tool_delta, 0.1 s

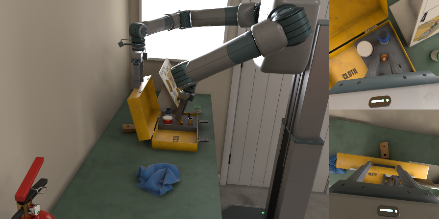R -115 467 1466, 1 100 0, 11 0 99, 98. L 101 682 1547, -23 97 12, 45 0 90, 33. Base. Camera 738, 1 38 92, 100 -3 0

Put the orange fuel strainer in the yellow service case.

R489502481 L508500466500500500507 B500500500
